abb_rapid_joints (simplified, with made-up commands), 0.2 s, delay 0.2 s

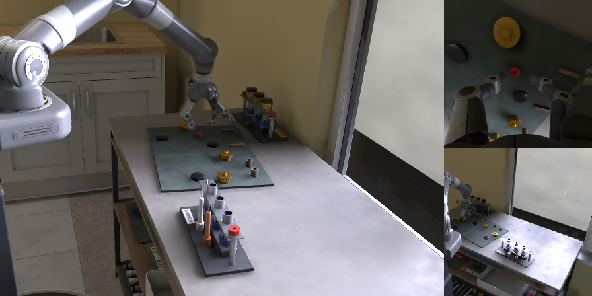R joints -26 64 -28 71 14 63 -16, 726 121 59, -1 0 -100, 99 -14 -1, 46, tips 0 -36 176, 30 125 157, 0 34 178, -30 125 157. Torso joints 816. Base. Camera -284 -1272 759, 57 71 -42, 80 -60 6
MoveAbsJ [-26.4,63.5,-28.2,70.6,14.5,62.9,-16.0], v10, fine, tool0;
g_MoveTo 46.5;
Set_thumb [0.0,-36.0,175.6];
Set_index [30.3,124.8,156.7];
Set_middle [0.0,33.8,178.1];
Set_ring [-30.3,124.9,156.9];
Set_torso [816.2];
Set_base [0.0,0.0,0.0];

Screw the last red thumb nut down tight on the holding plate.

MoveAbsJ [-26.5,63.3,-28.1,71.5,15.1,61.6,-16.0], v20, fine, tool0;
g_MoveTo 46.2;
Set_thumb [0.0,-36.1,175.5];
Set_index [30.3,124.9,156.6];
Set_middle [0.0,32.8,178.1];
Set_ring [-30.3,124.9,157.0];
